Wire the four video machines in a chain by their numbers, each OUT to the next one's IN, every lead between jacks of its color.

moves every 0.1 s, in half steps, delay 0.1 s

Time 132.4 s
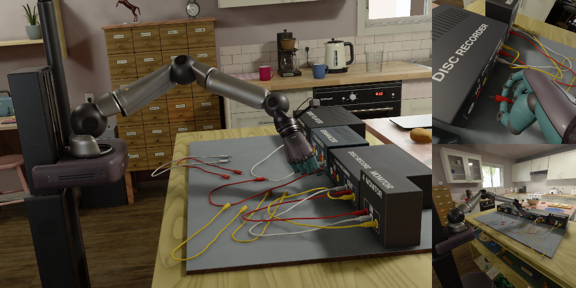C516 R567622580539592509502509400000t516535605i519556607m507545563r490543556l478542551e472548649

R502512500t503506498i501495498r499501499
hold
Rt501506497i501494497
hold
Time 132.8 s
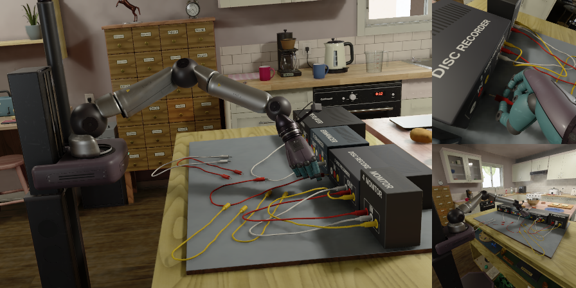C516 R568624580539592509503509400001t518535606i519556608m507545563r490543555l478542551e472550649

hold
R504498498500500504500
R508496499501500510500
R512496499501498512500
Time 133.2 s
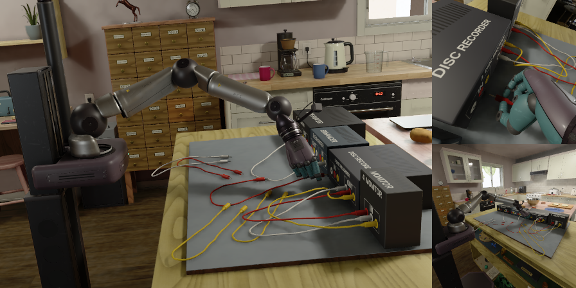C516 R568624580537592509502509400001t517535606i519556608m507545563r490543555l478542551e473550648

R512496499501498512500
R512496499
R512496499
R512498499
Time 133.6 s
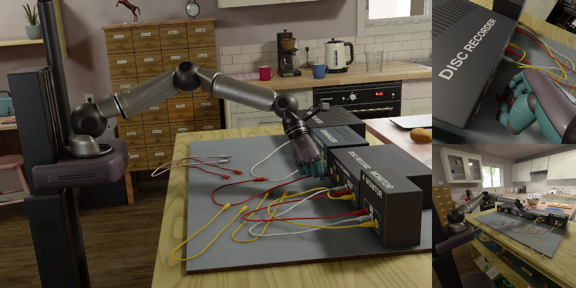C516 R571623580532594509503509400001t517535606i519556608m507545563r490543555l478542551e475552645

R512500499
R512500501
R510498499
R508496499
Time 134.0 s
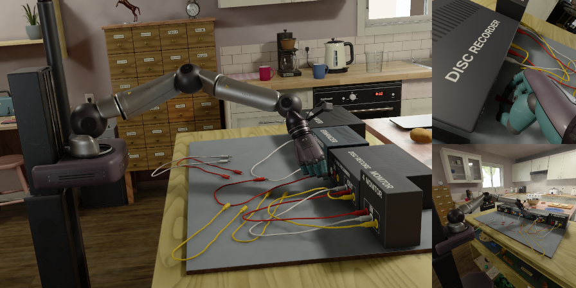C516 R573624581532594509503509400001t517535606i519556608m507545563r490543555l478542551e476554643

hold
Rt502508497i502493496
Rt502509496i502491495
Rt502511495i502490494
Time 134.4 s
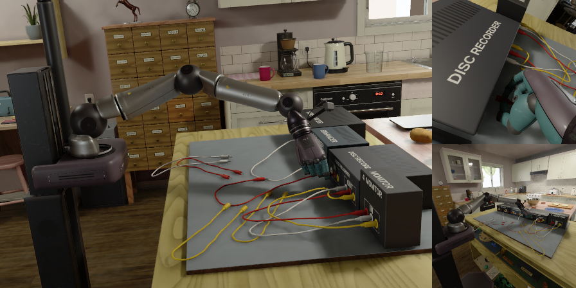C516 R573623580532594509503509400000t517535606i520556608m507545563r490543555l478542551e476554643

Rt503512493i502488492
R502498504t503518489i503483488r500500501
R506496504t504520487i504481486
R510496505t504522487i505480486
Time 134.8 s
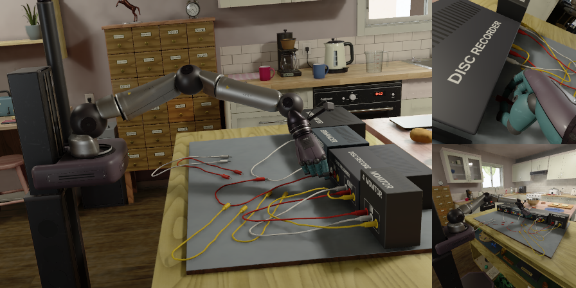C516 R573623581532594509503509400000t517535605i519556608m507545563r490543556l478542551e476555643

R514496505
R516496505r500500499
R520496504
R521496506
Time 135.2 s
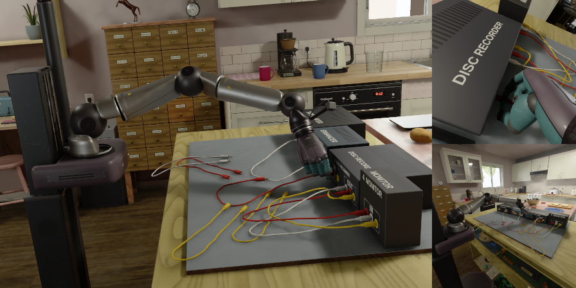C516 R575623581532594509502509400000t516536606i518556609m507545563r490543556l478542551e477556641

R519494509
R513494509t506520487i505479484
R507496509
R504496506
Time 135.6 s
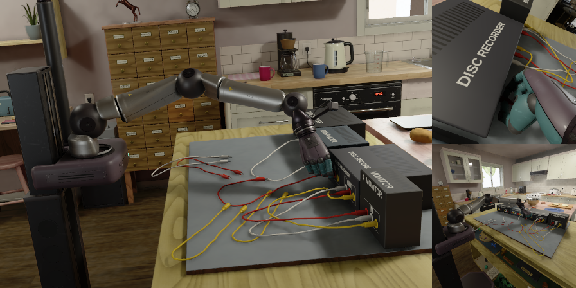C516 R576623581532594509502509400000t515537606i518557609m507545563r490543556l478542551e477557640

R498498502
R496498498
hold
hold
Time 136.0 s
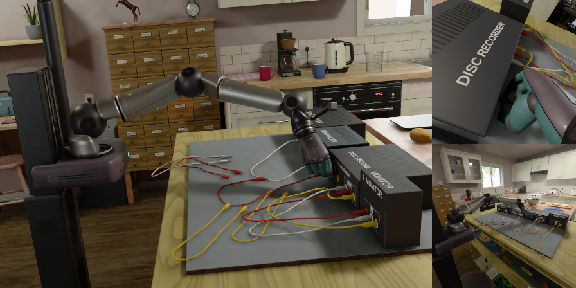C516 R576624581532594510503509400000t516536606i518556609m507545563r490543556l478542551e477556641

R498496500
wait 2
Rt504516491i504483489
Rt501506497i501494497
Rt500499500i500501500
Rt500497501i500503500
Rt500495500i499505499
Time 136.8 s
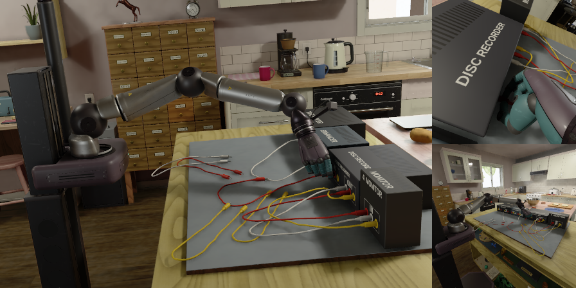C516 R576623581532594510503509400001t516535606i518558609m507545563r490543556l478542551e477556641

R496500500t501494501i500506499m500499505r500498504l500498504
Rt501498500m500499506r500499504l500499503
Ri500501500m500500506r500498507l501498506
R496496498m500500506r500499504
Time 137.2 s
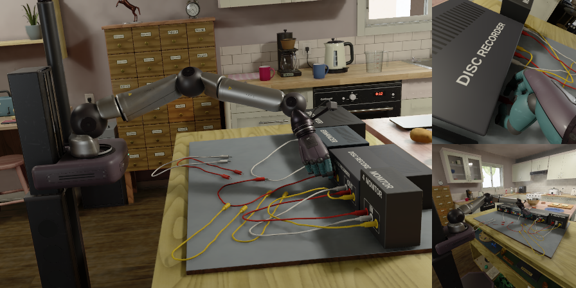C516 R576623581532594510503509400008t517531607i518564608m507544568r490542559l478540554e477556641

R494490496m500500505r500500503l500500503
R488482497t500497500i499502500r500500502l500500502
R472472496m500500502r500500502
R450466500r500500502
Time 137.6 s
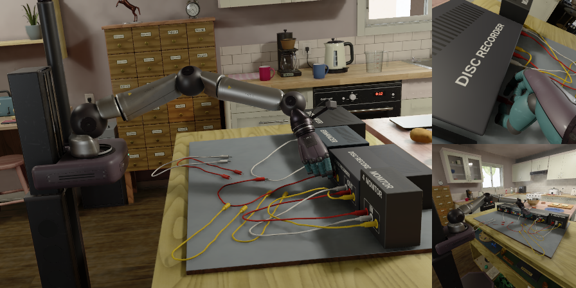C516 R575622581532594510503509400009t517530607i518564608m507544573r490541564l478539558e476554642

R423468510500500498500r500500502l501500501
R400478526498500496500r500499501e448436580
R387490541496502494500
R382498550494502494500
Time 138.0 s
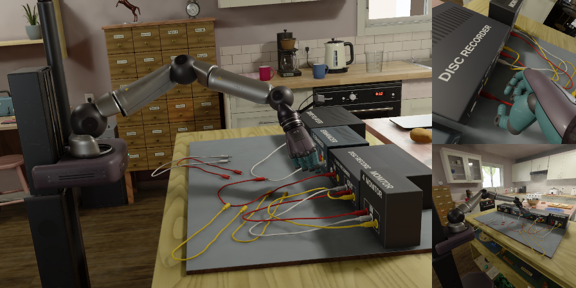C516 R562617583533594509503509400011t517528607i517565608m507544574r490540566l479539559e467543654

R382502554493500492500
R380506556493500492500
R380506556493500492500
R382506556494500494500
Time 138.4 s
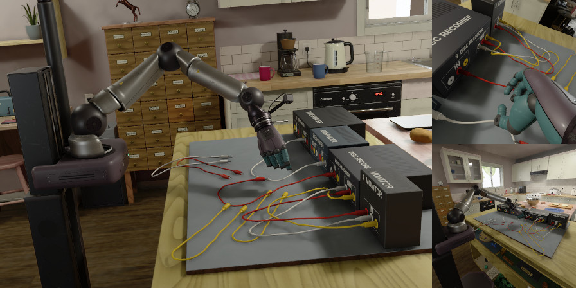C516 R543618591538592506503505400011t517528607i517565608m507544574r490540566l479539559e454534668

R396506548494500494500
R411506541494500494500
R432504531
R450502522
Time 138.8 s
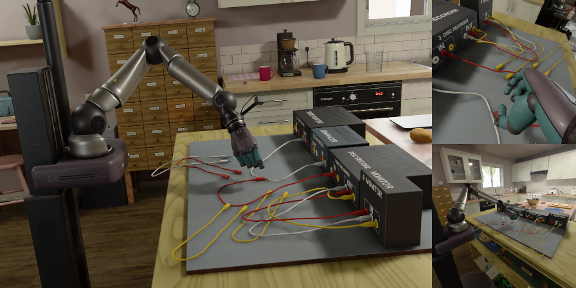C516 R526618599542591502503501400011t517528607i517565608m507544574r490540566l479539559e441531678

R471500512
hold
R496500500500500500500
hold
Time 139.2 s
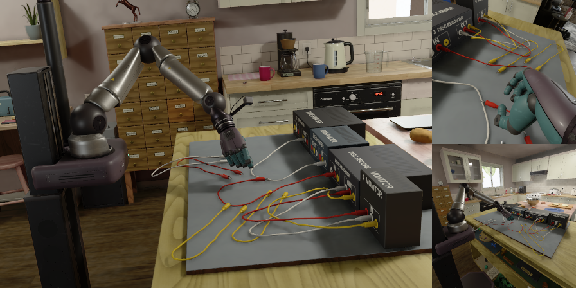C516 R521619602542591502503500400011t517528607i517565608m507544574r490540566l479539559e438530680

hold
hold
R502510498
R508522497500500498500
R516542497
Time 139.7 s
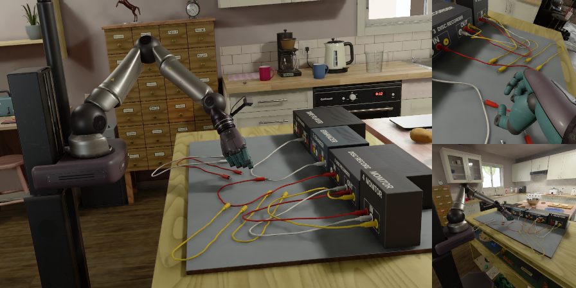C516 R522620602542591501503500400011t517528607i517565608m507544574r490540566l479539559e439532680

R522554496t500505500i501494500
R522558498
R518554497i501494500
R512538499t500502500i500494500
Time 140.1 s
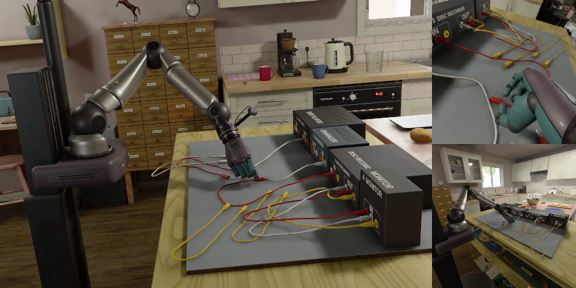C516 R525629602542591501503500400004t517533607i518559608m507544574r490540566l479539559e445538680

R506524498i500494500
Rt500502500i500497500
R500506500t501502499i501496498
Rt501509495i502491494m500500497r500501498l500500498
